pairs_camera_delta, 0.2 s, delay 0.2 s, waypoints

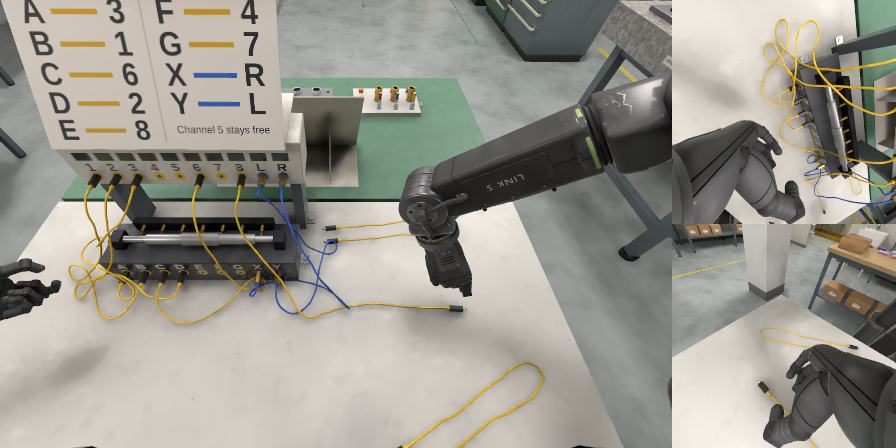R 221 83 583, 31 20 93, 26 92 -29, 23, tips 13 15 90, 13 64 91, 5 37 63, -8 34 56, -18 33 50. L -439 80 489, 92 -19 35, 17 -59 -79, 23, tips 14 -15 91, 14 -64 92, 6 -37 62, -8 -34 55, -18 -33 50. Base. Head 0 53. Camera 676, 0 -61 -80

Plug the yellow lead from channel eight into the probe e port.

R: position x=+1 y=+4 z=+3 rotation rx=+0.1 ry=-0.2 rz=+0.0 grip=+1 thumb thumb_x=+0 thumb_y=+0 thumb_z=+0 index index_x=+0 index_y=+0 index_z=+0 middle middle_x=+0 middle_y=+0 middle_z=-1 ring ring_x=+0 ring_y=+0 ring_z=+0 little little_x=+0 little_y=+0 little_z=-1 | L: position x=+1 y=+0 z=+0 rotation rx=+0.0 ry=+0.2 rz=+0.3 grip=+1 thumb thumb_x=+0 thumb_y=+1 thumb_z=+1 index index_x=+0 index_y=+0 index_z=+0 middle middle_x=+0 middle_y=+0 middle_z=+0 ring ring_x=+0 ring_y=+0 ring_z=-1 little little_x=+0 little_y=+0 little_z=+0 | base forward=+0 left=-1 turn_left=+0.0
